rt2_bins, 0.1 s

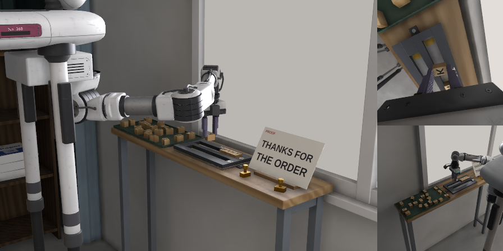R 724 -65 73, 0 1 -100, 99 -17 0, 31. Base. Camera -407 -1441 564, 58 77 -25, 80 -60 0

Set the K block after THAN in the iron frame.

0 127 114 126 127 126 138 254 128 128 128
